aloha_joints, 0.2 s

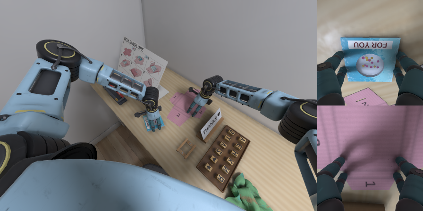R joints 85 17 -112 65 -82 61 -113, 559 -82 15, 4 10 -99, 93 -36 0, 99, tips 19 -57 131, 19 58 131, -19 58 131, -19 -58 131. L joints 98 38 -128 115 -99 57 116, 387 144 14, 0 0 -100, 79 62 0, 100, tips 19 58 132, 19 -58 132, -19 -58 132, -19 59 132. Torso joints 678. Base. Camera 122 23 587, 54 18 -82, 31 -95 0
[1.709, 0.662, -2.227, 2.003, -1.723, 1.003, 2.017, 0.90, 0.019, 0.058, 0.132, 0.019, -0.058, 0.132, -0.019, -0.058, 0.132, -0.019, 0.059, 0.132, 1.483, 0.300, -1.951, 1.133, -1.430, 1.067, -1.967, 0.89, 0.019, -0.057, 0.131, 0.019, 0.058, 0.131, -0.019, 0.058, 0.131, -0.019, -0.058, 0.131, 0.678, 0.000, 0.000, 0.000]

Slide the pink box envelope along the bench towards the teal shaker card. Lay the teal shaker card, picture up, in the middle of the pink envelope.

[1.717, 0.667, -2.222, 2.009, -1.714, 1.010, 2.013, 0.77, 0.019, 0.051, 0.134, 0.019, -0.045, 0.134, -0.019, -0.045, 0.134, -0.019, 0.046, 0.135, 1.480, 0.301, -1.952, 1.132, -1.431, 1.063, -1.968, 0.89, 0.019, -0.058, 0.131, 0.019, 0.058, 0.131, -0.019, 0.058, 0.131, -0.019, -0.058, 0.131, 0.677, 0.000, 0.000, 0.000]
